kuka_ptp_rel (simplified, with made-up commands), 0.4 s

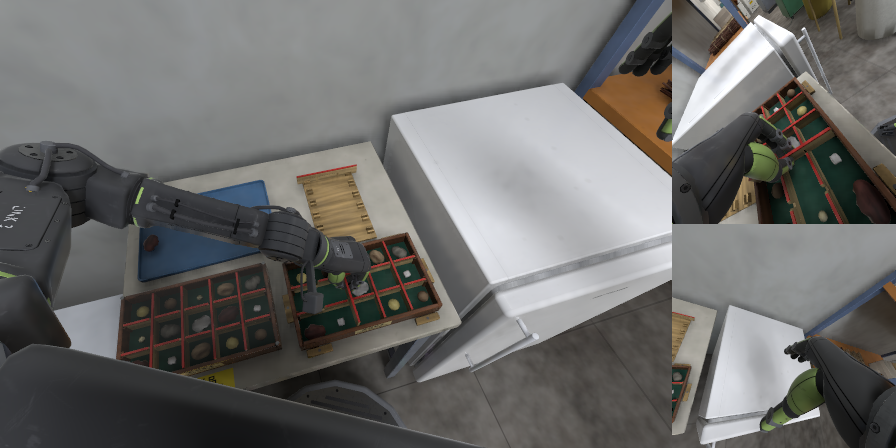R joints 95 58 -59 112 -104 98 -131, 471 -260 443, 0 0 -100, 100 0 0, 96, tips 15 -12 123, 21 106 124, 4 106 125, -13 107 122, -28 104 102. L joints 67 40 -107 115 40 -38 33, 354 45 49, -2 2 -100, -46 89 3, 0, tips 15 -38 124, 24 -52 126, 5 -52 125, -10 -42 59, -22 -40 53. Torso joints 462. Base. Head 12 56. Camera 92 13 658, 54 11 -83, 20 -98 0

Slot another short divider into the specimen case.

L: PTP_REL {A1 -1.78, A2 -0.47, A3 -0.05, A4 -1.72, A5 -1.45, A6 1.05, A7 -0.13}
L: SET_thumb({thumb_x 0.5, thumb_y -3.3, thumb_z -2.0})
L: SET_index({index_x -0.5, index_y 1.4, index_z -1.0})
L: SET_middle({middle_x 0.0, middle_y 1.5, middle_z -1.0})
L: SET_ring({ring_x 0.2, ring_y -1.2, ring_z -2.7})
L: SET_little({little_x -0.1, little_y -1.2, little_z -2.1})
